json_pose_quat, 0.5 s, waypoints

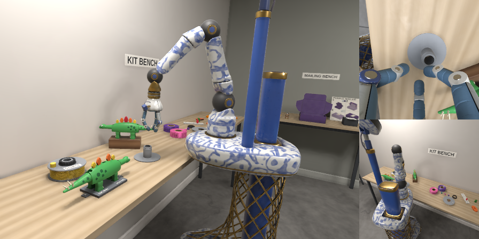R 389 106 163, 2 0 -100, 79 -61 2, 25, tips 0 -27 146, 15 8 146, -15 9 147. Base. Camera 57 1136 434, 19 -96 -20, -98 -20 6
{"arm": {"position": [0.389, 0.106, 0.163], "rotation": [0.006, 0.899, 0.439, 0.007], "gripper": 0.025, "thumb": [0.000, -0.027, 0.146], "index": [0.015, 0.008, 0.146], "middle": [-0.015, 0.009, 0.147]}, "base": [0.000, 0.000, 0.000]}

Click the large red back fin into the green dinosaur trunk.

{"arm": {"position": [0.362, -0.075, 0.163], "rotation": [0.007, 0.940, 0.342, 0.004], "index": [0.015, 0.009, 0.146], "middle": [-0.016, 0.009, 0.146]}}
